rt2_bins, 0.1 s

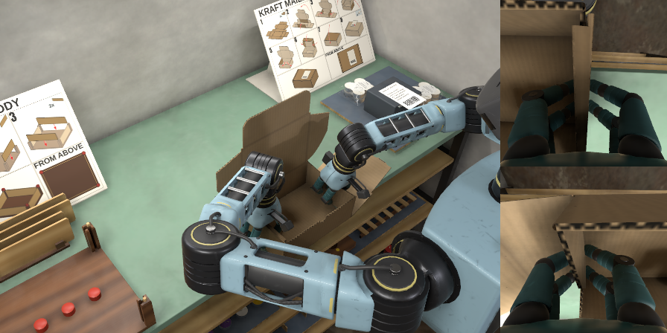R 474 -80 827, 28 1 -96, -1 100 0, 0, tips 17 -6 130, 19 6 130, -19 4 131, -19 -8 131. L 469 140 826, 0 0 -100, -3 100 0, 6, tips 19 11 125, 19 -12 125, -19 -12 125, -19 10 129. Base. Camera -136 660 1808, 57 -46 -69, -63 -78 0

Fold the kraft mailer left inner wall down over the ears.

0 128 128 128 128 128 128 255 128 128 128 128 128 128 128 128 128 128 128 128 128 128 128 128 128 128 242 128 128 128 128 126 129 128 127 128 128 129 128 128 128 128
